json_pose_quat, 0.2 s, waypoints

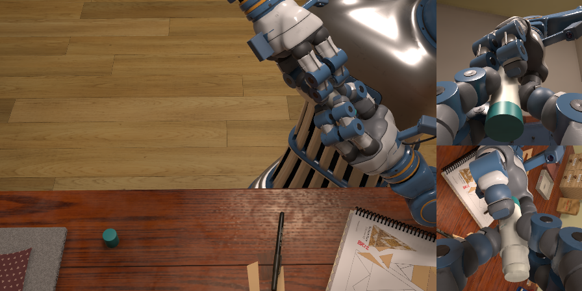R 462 101 1061, -7 76 -65, 18 65 74, 10, tips 0 -17 115, 16 14 117, -16 17 118. L 450 133 1035, 32 -70 64, -91 -42 0, 11, tips 0 18 115, 16 -16 117, -16 -15 117. Camera 868 327 1501, -43 -44 -79, -72 70 0
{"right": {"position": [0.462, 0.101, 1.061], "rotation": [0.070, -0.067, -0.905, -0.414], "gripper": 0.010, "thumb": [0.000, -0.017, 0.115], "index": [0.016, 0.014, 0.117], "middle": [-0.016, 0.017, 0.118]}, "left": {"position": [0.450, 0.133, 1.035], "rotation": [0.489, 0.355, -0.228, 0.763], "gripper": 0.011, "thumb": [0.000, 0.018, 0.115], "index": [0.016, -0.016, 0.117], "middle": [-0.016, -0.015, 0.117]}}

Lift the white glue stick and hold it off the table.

{"right": {"position": [0.463, 0.100, 1.062], "gripper": 0.011, "thumb": [0.000, -0.018, 0.115], "index": [0.016, 0.015, 0.117], "middle": [-0.016, 0.018, 0.118]}, "left": {"position": [0.450, 0.133, 1.034], "gripper": 0.000, "thumb": [0.000, 0.013, 0.113], "index": [0.015, -0.011, 0.114], "middle": [-0.014, -0.012, 0.116]}}
